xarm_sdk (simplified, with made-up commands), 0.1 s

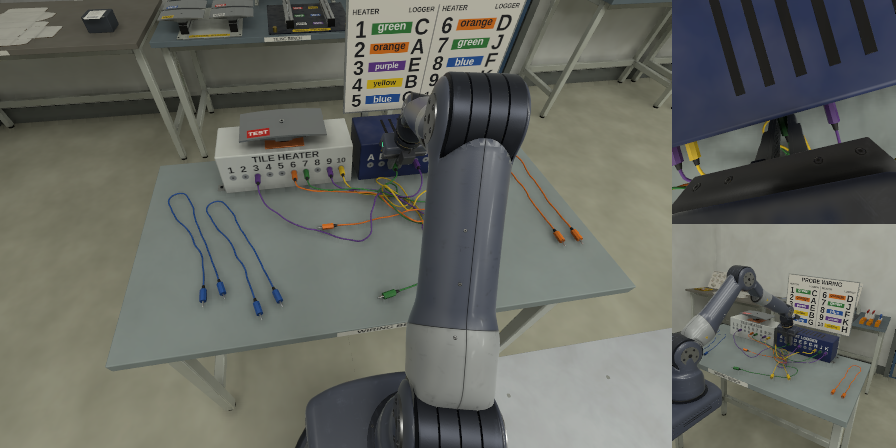R 684 -111 65, 38 0 -93, 0 -100 0, 13. Base. Head -9 50. Camera 17 160 648, 63 -11 -77, -15 -99 1
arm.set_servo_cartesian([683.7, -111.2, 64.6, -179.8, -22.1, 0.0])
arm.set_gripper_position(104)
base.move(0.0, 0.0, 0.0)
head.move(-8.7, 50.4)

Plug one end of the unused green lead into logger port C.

arm.set_servo_cartesian([685.3, -111.2, 64.4, -179.9, -22.3, 0.1])
arm.set_gripper_position(0)
base.move(-0.1, 0.0, 0.0)
